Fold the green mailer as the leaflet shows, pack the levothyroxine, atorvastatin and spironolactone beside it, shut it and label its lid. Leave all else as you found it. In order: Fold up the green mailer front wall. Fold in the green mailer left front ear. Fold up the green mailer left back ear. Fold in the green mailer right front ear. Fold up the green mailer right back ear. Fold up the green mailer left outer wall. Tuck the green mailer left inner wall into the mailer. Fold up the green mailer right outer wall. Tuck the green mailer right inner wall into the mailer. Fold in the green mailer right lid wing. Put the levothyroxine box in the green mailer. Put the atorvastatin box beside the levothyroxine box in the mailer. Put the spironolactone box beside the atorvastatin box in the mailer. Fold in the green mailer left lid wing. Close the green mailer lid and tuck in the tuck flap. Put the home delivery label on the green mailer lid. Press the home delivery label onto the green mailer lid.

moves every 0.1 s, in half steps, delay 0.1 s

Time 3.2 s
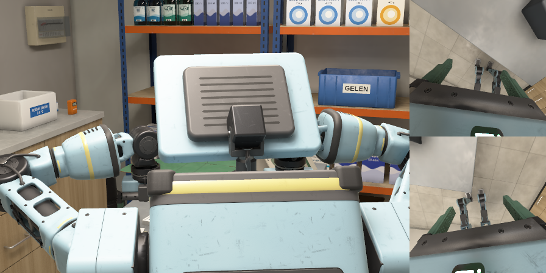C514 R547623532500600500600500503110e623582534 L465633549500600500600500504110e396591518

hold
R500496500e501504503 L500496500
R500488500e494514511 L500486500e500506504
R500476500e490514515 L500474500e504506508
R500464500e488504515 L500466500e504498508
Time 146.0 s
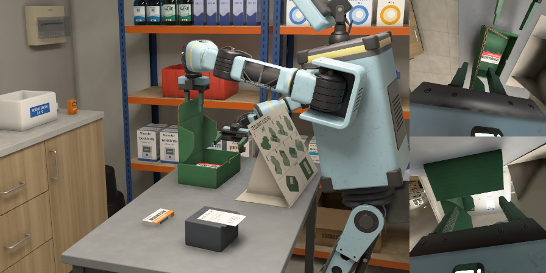C514 R524636764459512410591502459093e616597812 L492599749500600501590500456043e522547677

R499500497
hold
hold
hold
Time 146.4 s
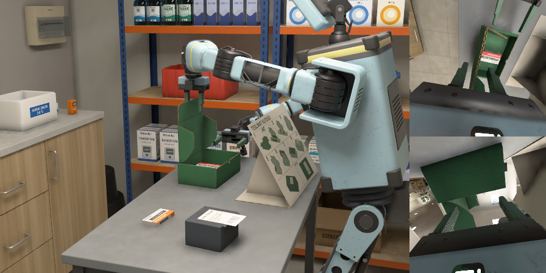C514 R523636763457509410590499457093e617598812 L492599749500600501590500456043e522547677

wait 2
R490508486e487500495 L496504500500500500478
R484516475 L492504499500500500460
R488526481 L494504500498500499460
R496530494 L496502499499500502472
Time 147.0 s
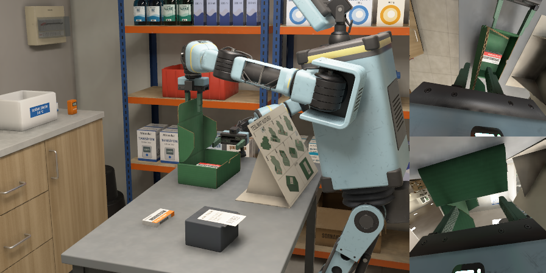C514 R521639760457509410590499457093e614599810 L491600749500600500590500457021e523548678

R502524501 L502502501506500513500
L501502498512500524500
L501502498515502529500
L501502498516502532500
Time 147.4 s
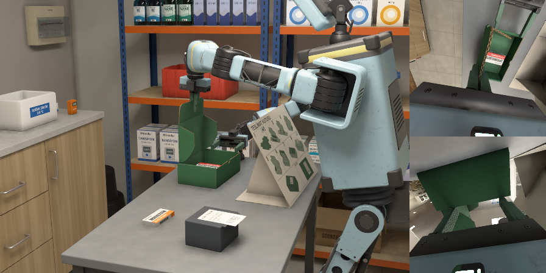C514 R521639759457507410590500457092e613601808 L492600749488599506589513457002e518544669

L493504502520500544500e484466451
L480508508528500557500
L462514516529500560500
L447520523527500555500
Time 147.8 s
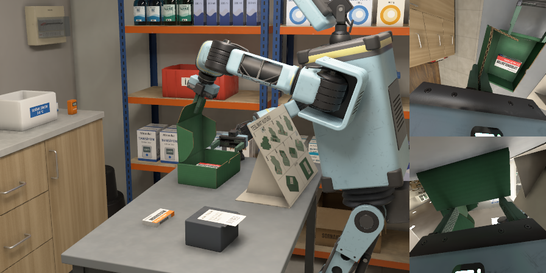C514 R521639759457506410590500457092e613601808 L491600749460589520580545461002e515539662

L441528527525500552500
L442536525525498552500
L452538520522498549500
L460536517522498544500e502550529
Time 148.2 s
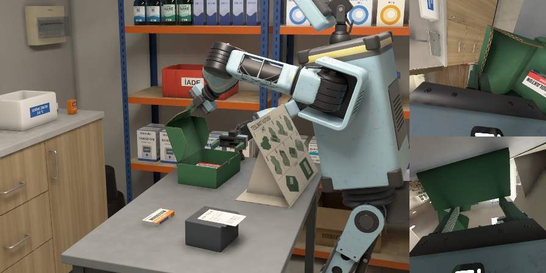C514 R521639759457506410590500457092e613601808 L481605754428560536554580474002e515543663

L473526509514498531500
hold
L494504500500498500500
hold
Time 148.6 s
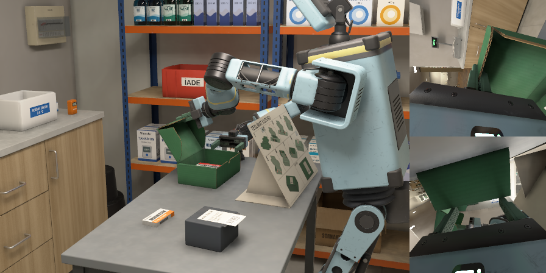C514 R521639759457506410590500457092e613601809 L476610757417537542533593483002e515551667

hold
R502524501 L494504500500498500534
R502526501 L499504497498498495540
L524502492484496468540e491502479
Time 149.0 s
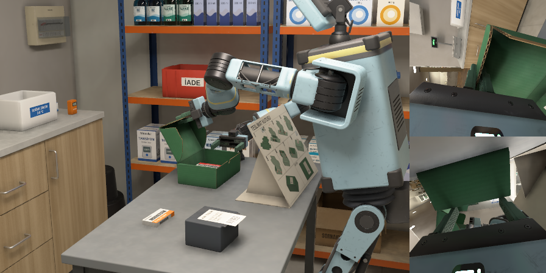C514 R521639759457506410590500457092e613601809 L476610756417538542534593483016e515551667

L554500486469496439540e484514468
L562504487465500427540e488526481
L561512491463502427540e502520507
L573514489465502427536
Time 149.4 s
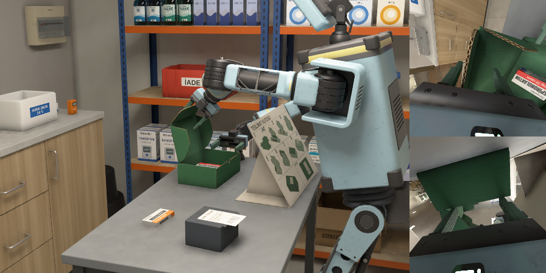C514 R521639759457506410590500457092e613601808 L489611753448582525573558465081e513554663

L587510484468502432523
L593502479470502438500
L591494479471500440500
L583490473471500440500
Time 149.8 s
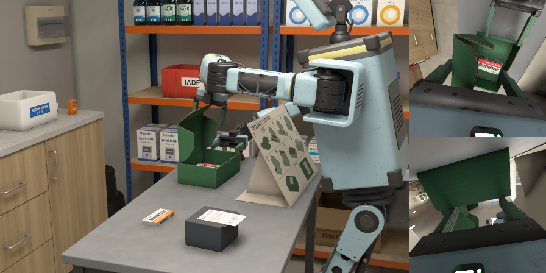C514 R521639759457506410590500457092e613601808 L507611749487599506589514457104e515556668

L571492471472502443488
L550502474477502449500e514520526
L532512484479500458480
L515524493487500478500
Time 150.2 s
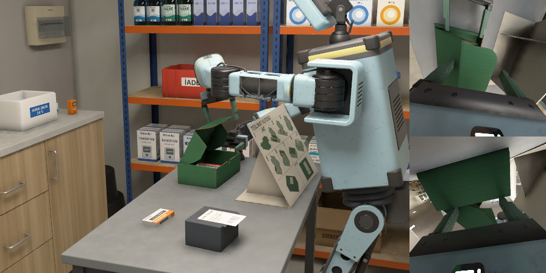C514 R521639759457506410590500457092e613601808 L521610744527595488586470458104e518560674

L502532501497500497482
L487540506506500513500
L479544509512498524500
L479540509515498529500
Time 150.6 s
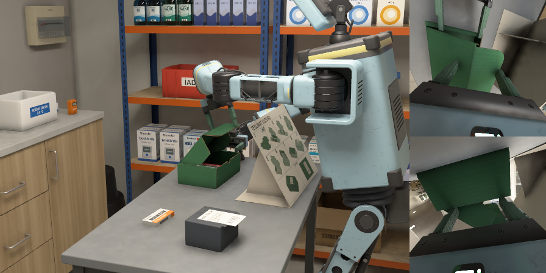C514 R521639759457506410590500457092e613601808 L521617744527596487586471458086e519564676

L482534508515500529487
L485528507515500533500
L485524507518498539475e483486470
L483522506520498544500e485482473
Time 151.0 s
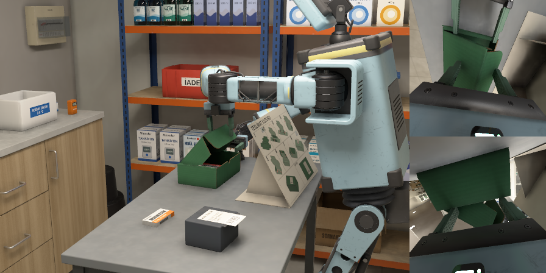C514 R521639759457506410590500457092e613601808 L518624745502600499590498456067e516564670

L485522505522500544496e489486479
L496528500519500541500
L503534497516500536500
L506540496514500526500
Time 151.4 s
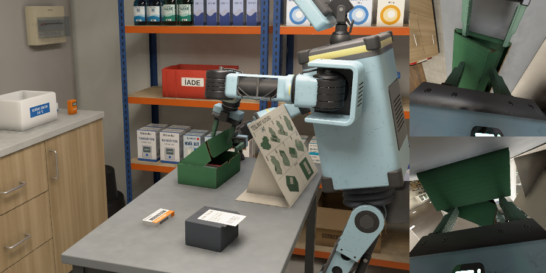C514 R521639759457506410590500457092e613601808 L518628745472595514585531458057e513561665

R502526501 L506538496510498519504
L503540497507498515500
L501538498503500510500
L498526499501500503500
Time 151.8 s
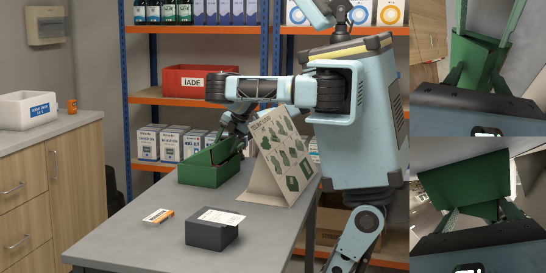C514 R521639759457506410590500457092e613601808 L521635744459589521580546461062e513564665

hold
L493506502
hold
hold
L507500492489500479512
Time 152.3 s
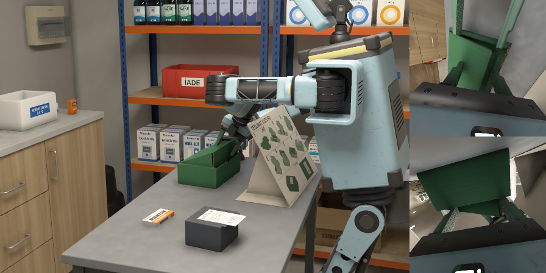C514 R521639759457506410590500457092e613601808 L521637744458588522579547462062e514566665

L523494485477502459526
L525494486477504453500
L522498491479502458511e501506503
L515516493488500476500e504510508
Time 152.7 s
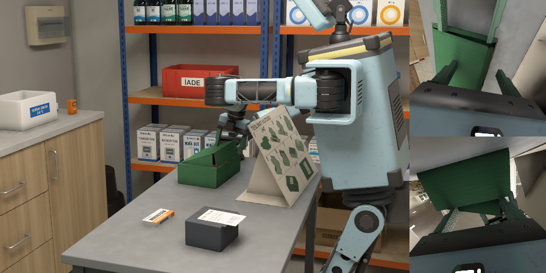C514 R521639759457506410590500457092e613601808 L525636741484598509588519456092e513566664

L512536496
L508544496499500497500
L503540499
L499526502
